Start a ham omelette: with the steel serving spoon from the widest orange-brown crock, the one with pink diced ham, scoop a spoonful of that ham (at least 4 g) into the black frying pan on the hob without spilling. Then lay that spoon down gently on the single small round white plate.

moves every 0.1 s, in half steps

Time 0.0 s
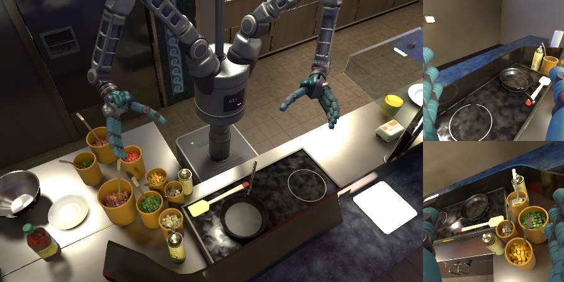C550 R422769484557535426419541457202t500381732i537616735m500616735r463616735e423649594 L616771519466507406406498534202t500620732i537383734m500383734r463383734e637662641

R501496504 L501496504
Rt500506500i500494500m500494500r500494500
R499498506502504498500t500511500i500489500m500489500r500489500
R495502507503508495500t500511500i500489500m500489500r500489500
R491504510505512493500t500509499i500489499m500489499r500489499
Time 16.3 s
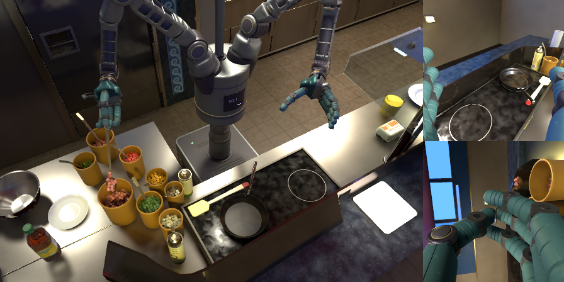C550 R380777510514515402498599514000t500491731i537496728m500516736r463496728e407659596 L616771519466507406406498534202t500620732i537383734m500383734r463383734e637662640

R512472496500494500500
R521462494502492500500
R527458491502490500500
R536458486502486502500
R544458483500482502500
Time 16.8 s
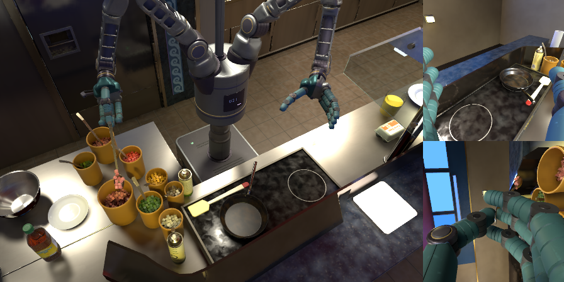C550 R387768507523517404496598517000t500491731i537496728m500516736r463496728e415653598 L616771519466507406406498534202t500620732i537383734m500383734r463383734e637662640

R555462479500480500500
R563466475500478500500
R570474470500476500500
R578480467500476500500
R583488466498476500500
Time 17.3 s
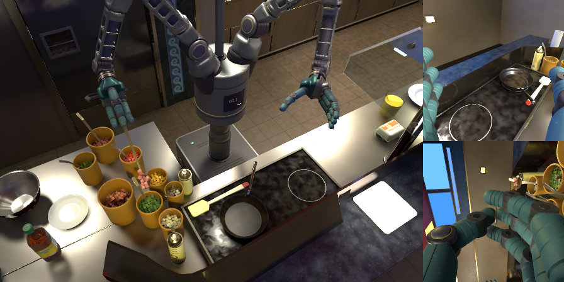C550 R405762499541519411492598517000t500491731i537496728m500516736r463496728e421649598 L616771519466507406406498534202t500620732i537383734m500383734r463383734e637662640

R589492465498474500500
R591496460498474500500
R590498458498474500500
R592502456498474500500
R594506458500476500500
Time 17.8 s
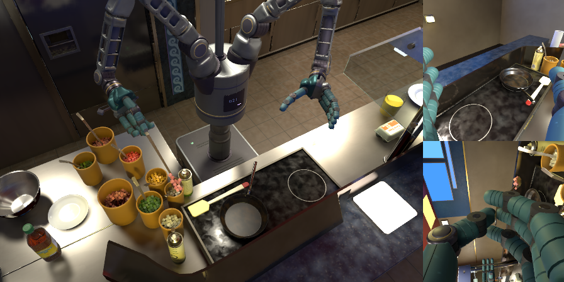C550 R429763487561519423488598514000t500491731i537496728m500516736r463496728e421651593 L616771519466507406406498534202t500620732i537383734m500383734r463383734e637661641

R594512458500480500500e490516475
R595520460500482500500
R591528462500482500500
R591534462500484502500
R589542465500486502500
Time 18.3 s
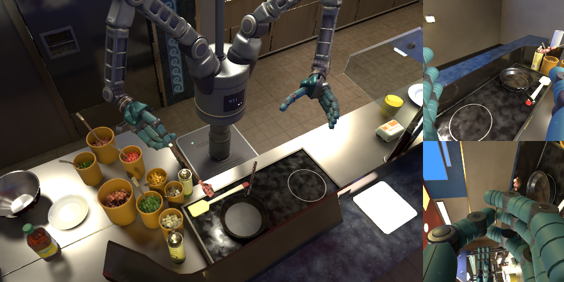C550 R454770476573519435485598512000t500491731i537496728m500516736r463496728e418656585 L616771519466507406406498534202t500620732i537383734m500383734r463383734e637661641

R590546469500488502500
R584550472503492504500
R581550474505494505500
R577552477506496509500
R574550479506496511500
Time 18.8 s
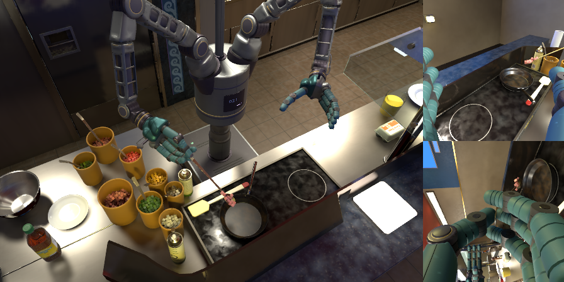C550 R476785468578524442480597514000t500491731i537496728m500516736r463496728e416664573 L616771519466507406406498534202t500620732i537383734m500383734r463383734e637661641

R566546481508498511500
R558542484508500511500
R549536488508502511500 L501496504
R541530491508502511500
R532524495506502509500e506504489
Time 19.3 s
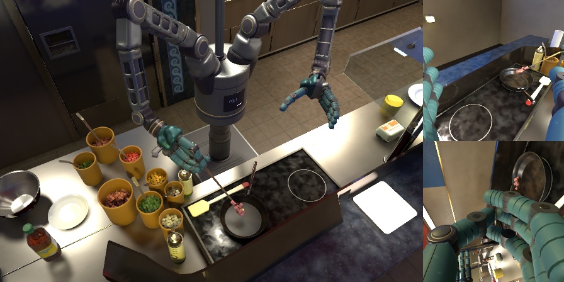C550 R489796464576534444472594519000t500491731i537496728m500516736r463496728e418667566 L616771519466507406406498534202t500620732i537383734m500383734r463383734e637661641

R526518496505502507500e502506489
R516512499
R510506500503500504500
hold
hold
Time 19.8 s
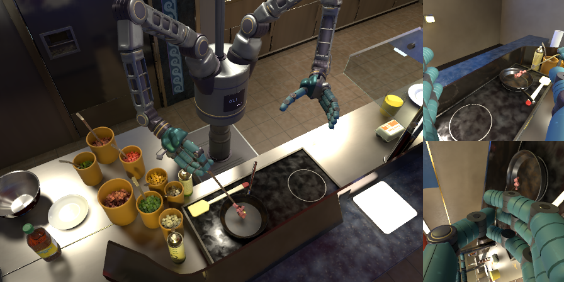C550 R493799463575538445469592522000t500491731i537496728m500516736r463496728e419668565 L616771519466507406406498534202t500620732i537383734m500383734r463383734e637661641

hold
hold
R502498502498498502500
R502498500497494505500
R504494497491488510500
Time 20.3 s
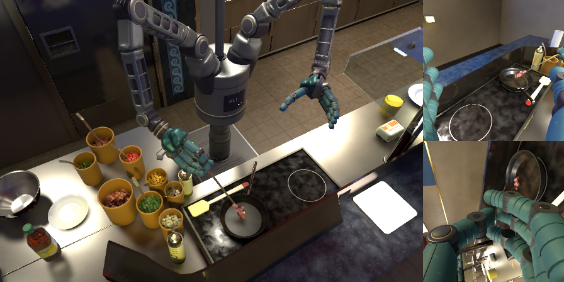C550 R493799463575539447466592520000t500491731i537496728m500516736r463496728e419667564 L616771519466507406406498534202t500620732i537383734m500383734r463383734e637661641

R502492498486484514500
R503490495483480519500
R503488493481476521500
R505488493479474522500
R503488491479474522500
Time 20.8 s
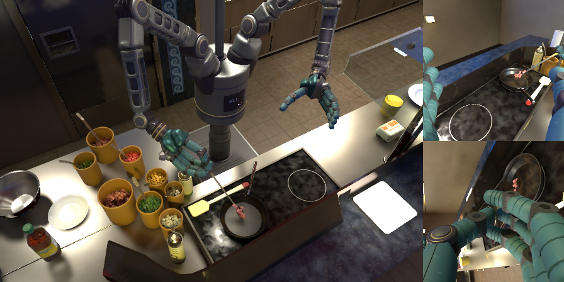C550 R493798461578545456448585496000t500491731i537496728m500516736r463496728e422666564 L616771519466507406406498534202t500620732i537383734m500383734r463383734e637661641

R503488491479476522500
R505488491477476522500
R505488495477476522500
R505488495477476522500
R506488497479476522500
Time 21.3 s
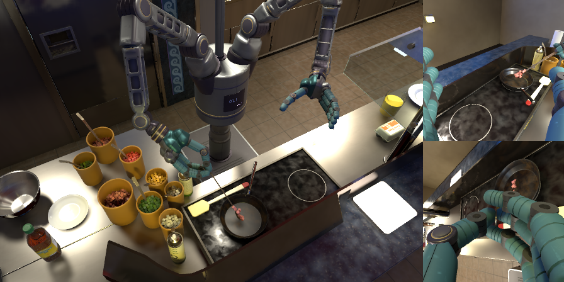C550 R494796459577553464436570467000t500491731i537496728m500516736r463496728e425665563 L616771519466507406406498534202t500620732i537383734m500383734r463383734e637661641

R506490497477476522500
R506490499477476522500
R506490499477476522500
R504490499477476520500
R506490501475476520500
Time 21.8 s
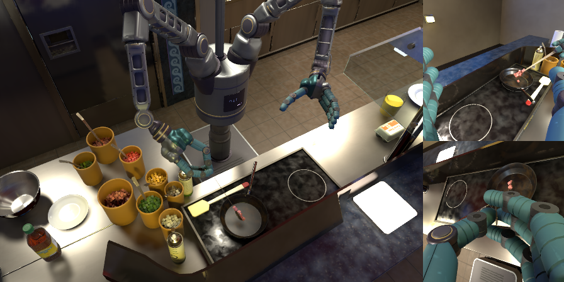C550 R495795458573561469435548441000t500492730i537496728m500516736r463496728e428663564 L616771519466507406406498534202t500620732i537383734m500383734r463383734e637661641

R504492499475476520500
R506492499475476520500
R504492501475476518500
R504490501475476518500i500499500m500467483r500499500
R502492502475476518500
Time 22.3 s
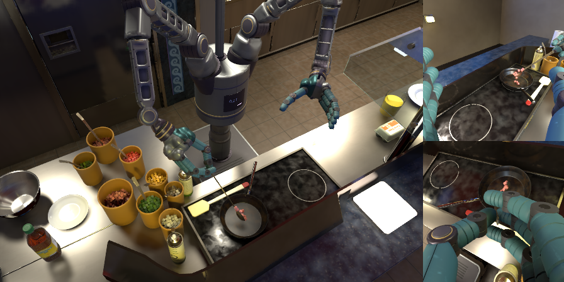C550 R496795457569566470443523421000t500492730i537496728m500516736r463496728e430660565 L616771519466507406406498534202t500620732i537383734m500383734r463383734e637661641

R504492501477474518500
R505494503476474516500
R502494502474474516500
R501496504474474515500
R501494504474474515500
